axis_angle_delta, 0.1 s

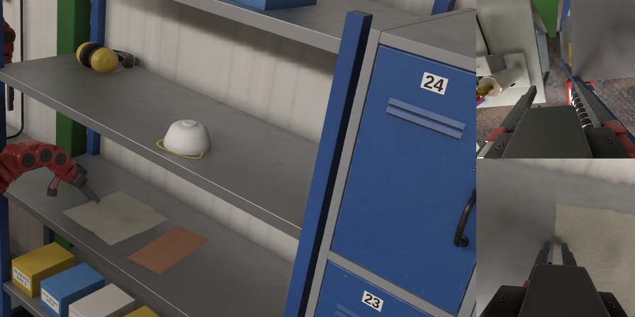R 705 -21 16, 61 -8 -79, -2 -100 9, 24. L 622 357 236, 0 0 -100, 0 -100 0, 80. Camera -446 -1409 1057, 73 53 -43, 63 -76 13

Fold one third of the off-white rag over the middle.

right position: 0.1 -1.0 0.0; rotation: 0.15 -0.85 0.50 0.1
left position: 0.0 0.0 0.0
